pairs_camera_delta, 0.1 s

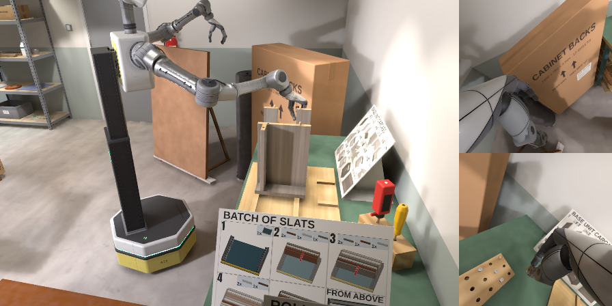R 336 -175 1620, 3 89 45, 100 -4 1, 0, tips 17 41 134, 17 60 135, 7 48 70, -11 45 63. L -87 -757 2207, -13 91 39, -96 -2 -28, 67, tips 12 -9 134, 25 -93 135, 7 -93 136, -12 -93 132. Base. Camera 1509, -3 -89 -45

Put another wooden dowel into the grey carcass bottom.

R: position x=-15 y=-29 z=-44 rotation rx=+0.0 ry=+2.1 rz=+1.4 grip=+1 thumb thumb_x=+1 thumb_y=+6 thumb_z=-2 index index_x=+1 index_y=-6 index_z=-2 middle middle_x=+0 middle_y=-1 middle_z=+0 ring ring_x=+0 ring_y=+0 ring_z=-1 | L: position x=+0 y=+0 z=+0 thumb thumb_x=+0 thumb_y=+1 thumb_z=+0 index index_x=+1 index_y=+1 index_z=+0 middle middle_x=+0 middle_y=+0 middle_z=+0 ring ring_x=+0 ring_y=+0 ring_z=+0 | base forward=+0 left=+0 turn_left=+0.0
